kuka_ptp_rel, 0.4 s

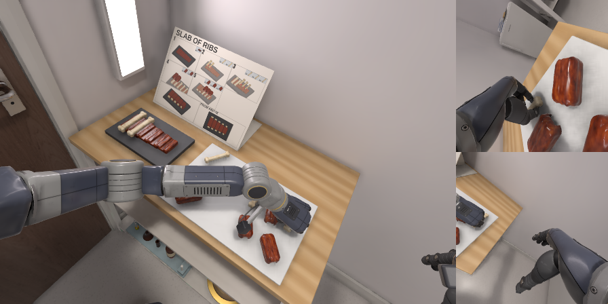R joints 76 71 -48 105 68 -99 12, 445 -390 261, 0 0 -100, 100 0 0, 96, tips 15 -12 123, 21 106 124, 4 106 125, -13 107 122, -28 104 102. L joints -6 54 -58 59 51 -48 -49, 561 -167 24, 43 -3 -90, 1 100 -4, 2, tips 15 -35 124, 16 -60 125, 6 -44 69, -10 -41 61, -21 -40 55. Torso joints 528. Base. Camera 155 -128 669, 59 29 -75, 56 -82 12

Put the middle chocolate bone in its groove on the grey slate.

R: PTP_REL {A1 0.02, A2 -0.05, A3 -0.03, A4 0.06, A5 -0.03, A6 0.01, A7 0.01}
L: PTP_REL {A1 1.28, A2 0.94, A3 -0.26, A4 2.23, A5 0.27, A6 -1.99, A7 1.00}
L: GRIP(0.0)
L: SET_middle({middle_x 0.1, middle_y -0.3, middle_z -3.0})
L: SET_ring({ring_x 0.1, ring_y -0.5, ring_z -3.2})
L: SET_little({little_x -0.5, little_y -1.0, little_z -2.5})
